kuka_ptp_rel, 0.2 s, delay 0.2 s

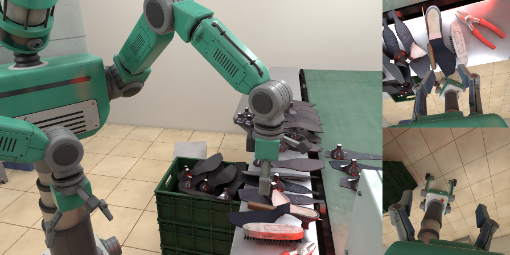R joints 117 11 62 110 109 61 -93, 399 -31 866, 0 0 -100, 0 -100 0, 116. L joints 134 1 -10 80 8 -54 26, 592 365 925, 0 0 -100, 63 -78 0, 50. Torso joints 237. Base. Camera 1008 -141 1368, -74 53 -41, 59 80 -4

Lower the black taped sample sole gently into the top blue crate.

R: PTP_REL {A1 -0.04, A2 -0.01, A3 0.00, A4 -0.08, A5 0.02, A6 0.02, A7 -0.07}
L: PTP_REL {A1 -4.39, A2 2.11, A3 -0.40, A4 -4.80, A5 -0.44, A6 -0.24, A7 -1.08}
